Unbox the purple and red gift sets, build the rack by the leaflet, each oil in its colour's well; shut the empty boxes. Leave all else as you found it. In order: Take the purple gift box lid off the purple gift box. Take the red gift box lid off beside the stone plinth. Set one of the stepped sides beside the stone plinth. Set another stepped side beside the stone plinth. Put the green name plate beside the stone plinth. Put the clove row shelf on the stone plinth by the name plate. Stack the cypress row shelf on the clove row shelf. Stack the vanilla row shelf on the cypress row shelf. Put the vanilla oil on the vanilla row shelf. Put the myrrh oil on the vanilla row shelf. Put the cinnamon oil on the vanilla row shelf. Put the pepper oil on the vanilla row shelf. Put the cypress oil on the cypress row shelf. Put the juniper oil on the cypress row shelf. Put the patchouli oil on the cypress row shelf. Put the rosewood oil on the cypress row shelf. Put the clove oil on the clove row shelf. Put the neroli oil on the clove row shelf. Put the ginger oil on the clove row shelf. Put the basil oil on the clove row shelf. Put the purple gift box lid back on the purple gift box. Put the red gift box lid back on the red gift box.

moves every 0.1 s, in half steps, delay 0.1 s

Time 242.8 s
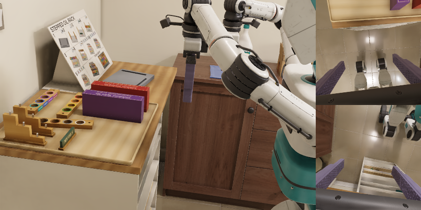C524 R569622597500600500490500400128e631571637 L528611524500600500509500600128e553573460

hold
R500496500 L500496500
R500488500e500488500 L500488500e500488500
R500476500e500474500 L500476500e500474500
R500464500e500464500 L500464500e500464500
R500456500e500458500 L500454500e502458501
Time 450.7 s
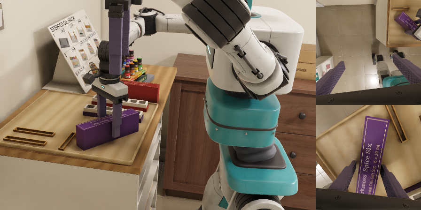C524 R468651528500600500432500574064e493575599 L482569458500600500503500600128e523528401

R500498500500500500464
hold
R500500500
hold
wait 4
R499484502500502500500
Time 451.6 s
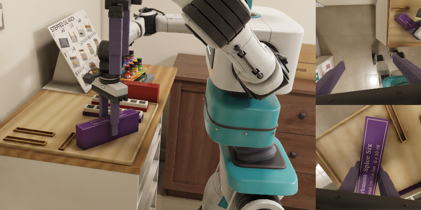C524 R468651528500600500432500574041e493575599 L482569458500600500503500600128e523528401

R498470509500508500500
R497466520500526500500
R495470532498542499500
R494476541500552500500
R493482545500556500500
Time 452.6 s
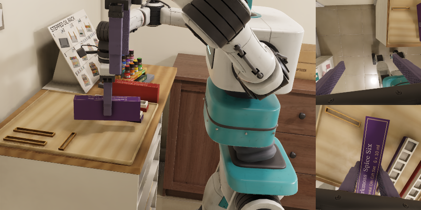C524 R465639545500600500497500600041e498569612 L482569458500600500503500600128e523528401

R496494518500522500500
R498498509
hold
hold
hold
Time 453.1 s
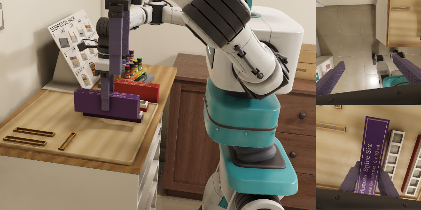C524 R464638549500600499516501599041e500569616 L482569458500600500503500600128e523528401

R502500517504502498500
R506500538511502496500
R510502559515502494500
R511504570516500492500
R509508560514500495500
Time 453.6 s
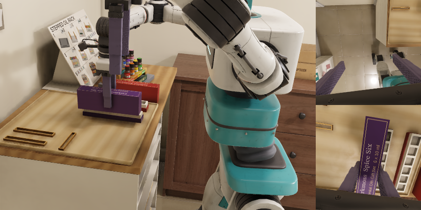C524 R466638559503600508517492598041e501568618 L482569458500600500503500600128e523528401

R506512538510500497500
R504510518505500497500
hold
hold
hold
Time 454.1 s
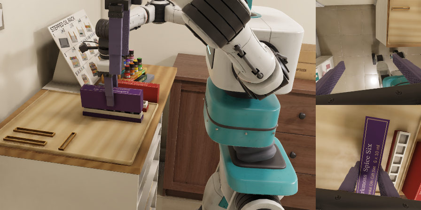C524 R467640566506599514517486598041e503568620 L482569458500600500503500600128e523528401

hold
R500504500
R500506500499500502500
R499508502
R500508500
R503506500
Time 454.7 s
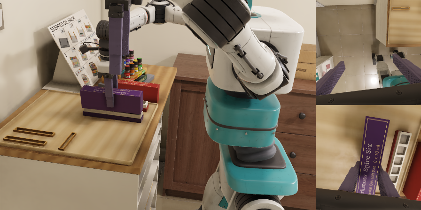C524 R467642566505599513517486598041e503569621 L482569458500600500503500600128e523528401

R506502499
R506502499502500504500
R503506500501500506500
R502504504
R501502508499500502500
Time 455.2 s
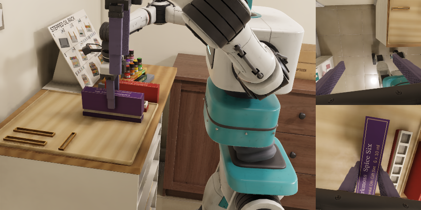C524 R468643566503599513517486598041e504569621 L482569458500600500503500600128e523528401

R501502506493500502500
R502506504485500503500
R500508503483500502500
R499508502486500502500
R499510502490500503500
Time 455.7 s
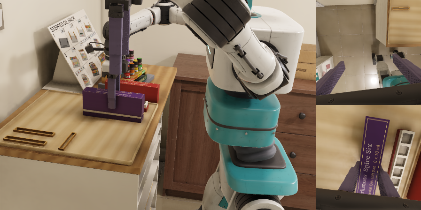C524 R468644567501600503517497598041e509571627 L482569458500600500503500600128e523528401

R500510500
R500510500
R500510500
R500510500
hold
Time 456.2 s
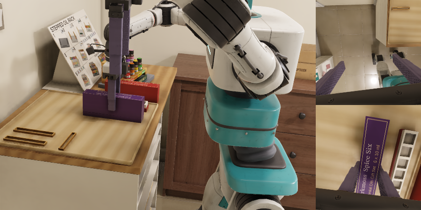C524 R468647567500600500517500599041e511572629 L482569458500600500503500600128e523528401

hold
R500506500500500500515
R500502500
R500500500
hold
hold
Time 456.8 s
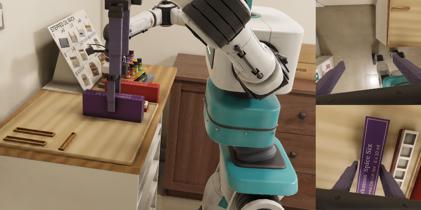C524 R468647567500600500517500599056e511572629 L482569458500600500503500600128e523528401

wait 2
R500484500
R502464501
R501438506e505468507 Le499500502
R502424517500500500508
R507438546
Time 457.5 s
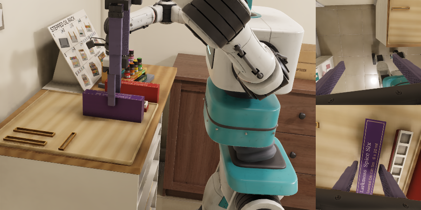C524 R468639568500600500517500599056e511569630 L482569458500600500503500600128e523528401

R512462578
R513480597
R514490602
R515492601
R513492600
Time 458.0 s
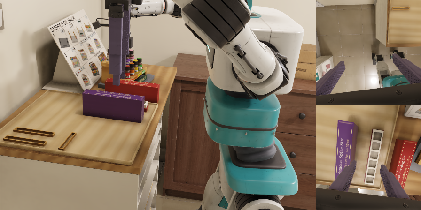C524 R471628589499600500517501599064e525566641 L482569458500600500503500600128e523528401

R513494594
R513496587
R509500566
R506504541
R502504520
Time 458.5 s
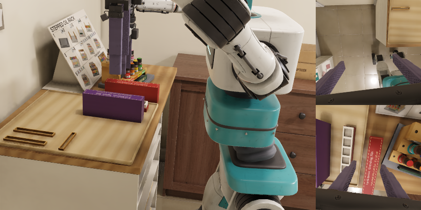C524 R474627613500600499517501599064e540567648 L482569458500600500503500600128e523528401

hold
R500500500
hold
R501502498
R510514497
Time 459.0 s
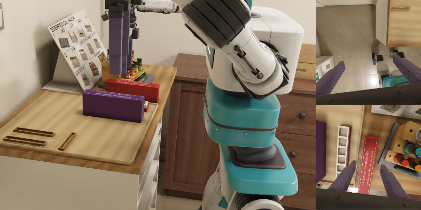C524 R474628615500600500517500599064e542567648 L482569458500600500503500600128e523528401

R521530496500498500500
R532554495
R535572494
R521578496
R507572498e499506502
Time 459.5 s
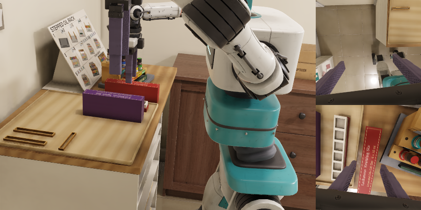C524 R481639614500600500516500599064e547570650 L482569458500600500503500600128e523528401

R501556498
R499534502
R500516500
R500504500
hold
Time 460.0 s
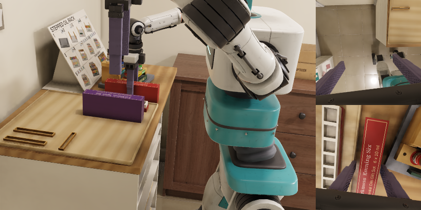C524 R481652614500600500516500599064e546571650 L482569458500600500503500600128e523528401

R500500500500500500464
hold
hold
hold
hold
hold
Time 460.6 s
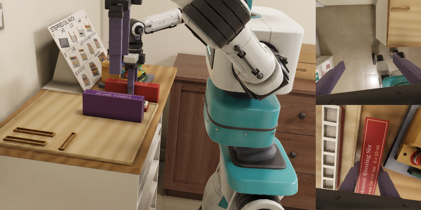C524 R481652614500600500516500599041e546571650 L482569458500600500503500600128e523528401

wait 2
R497484498
R492466494
R480450487
R472444481
R474454482500502500500
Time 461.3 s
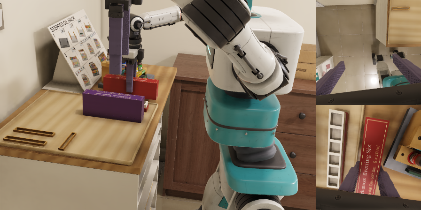C524 R479645612499600500516500599041e545570649 L482569458500600500503500600128e523528401

R481468485
R489484491
hold
hold
hold
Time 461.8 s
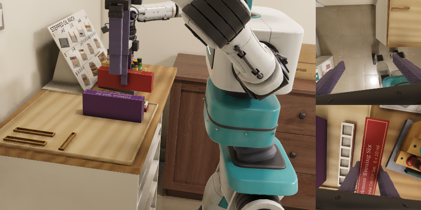C524 R475638609500600500517500599041e540569648 L482569458500600500503500600128e523528401

R499498489501500498500
R495498473505500497500
R490498454509500495500
R487498439512500494500
R485502435514500495500
